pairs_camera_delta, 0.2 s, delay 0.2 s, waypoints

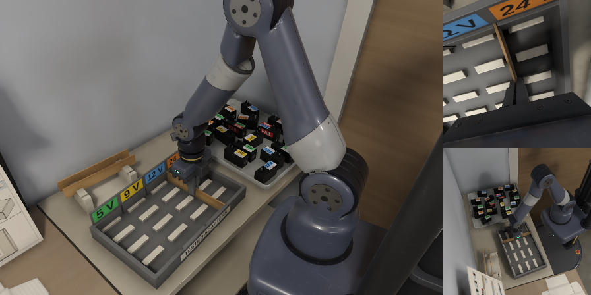R -80 118 936, -2 79 62, 59 -49 64, 3. Base. Camera 705, 3 -79 -62

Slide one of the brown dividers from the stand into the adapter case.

position x=+1 y=+0 z=+0 grip=+37 | base forward=+1 left=-1 turn_left=+0.0
